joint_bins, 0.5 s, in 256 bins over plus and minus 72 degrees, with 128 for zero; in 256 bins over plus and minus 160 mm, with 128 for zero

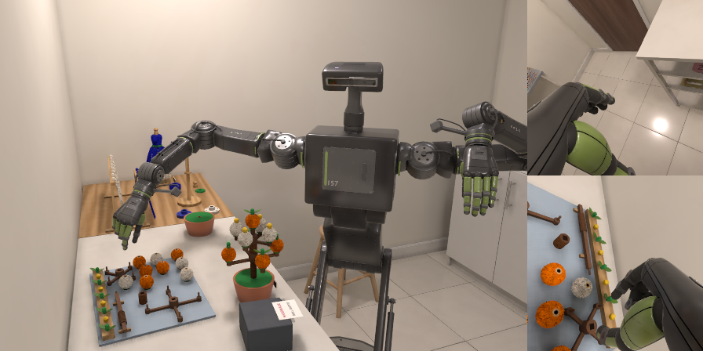R joints 48 101 -63 93 92 -33 -12, 412 -609 129, 7 -21 -97, 100 7 6, 24, tips 15 19 125, 15 73 126, 6 44 75, -10 40 66, -21 39 60. L joints 37 96 5 135 97 -89 46, 316 324 330, 0 0 -100, -100 0 0, 96, tips 15 12 123, 21 -106 124, 4 -106 125, -13 -107 122, -28 -104 102. Torso joints 397. Base. Camera 1459 177 721, -91 -31 -29, -32 95 -1

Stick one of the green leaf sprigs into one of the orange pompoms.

128 112 122 88 157 138 76 48 128 130 127 128 129 128 128 128 128 128 129 127 128 128 128 128 128 128 128 128 128 128 255 128 128 128 128 128 128 128 128 128 128 128 128 128 128 128 128 128 128 128
